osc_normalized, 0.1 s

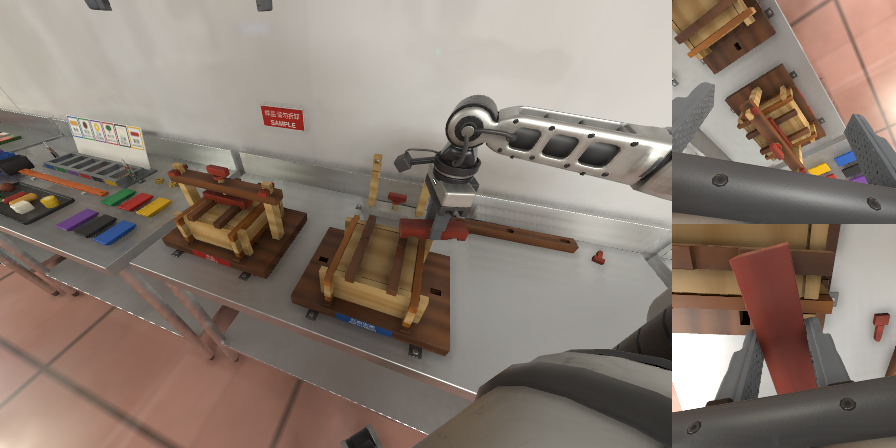R 351 -366 165, 0 -1 -100, 87 -49 0, 35. L 402 -38 504, 0 0 -100, 0 100 0, 110. Base. Head -25 42. Camera 116 -36 489, 67 -32 -67, -42 -91 0

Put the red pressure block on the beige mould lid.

[0.033, 0.140, 0.007, -0.003, 0.003, -0.087, 0.54, 0.000, 0.000, 0.000, 0.000, 0.000, 0.000, -1.00, 0.000, 0.000, 0.000, 0.000, 0.000]
